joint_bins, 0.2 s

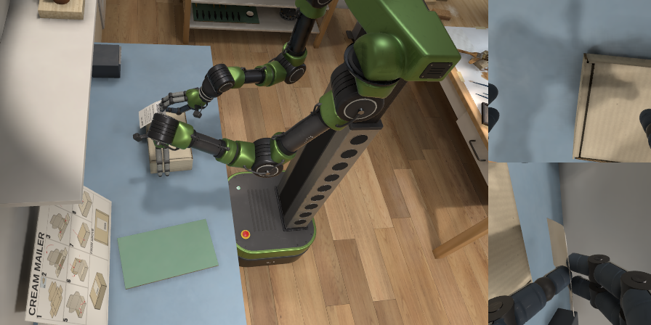R joints -27 -9 121 -12 -84 22, 548 -73 170, 94 4 -34, 34 2 94, 0, tips 0 -7 144, 12 6 146, -12 6 146. L joints -7 19 97 37 -105 114, 566 107 139, 0 7 -100, 6 -100 -7, 125, tips 0 72 146, 12 -70 147, -12 -71 147. Torso joints 713. Base. Camera 587 846 1313, -21 -50 -84, -98 14 17

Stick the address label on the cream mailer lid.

114 123 133 122 125 139 0 128 128 128 128 128 128 128 128 128 128 128 128 128 128 128 252 128 128 128 128 128 128 128 128 128 128 128 128 128
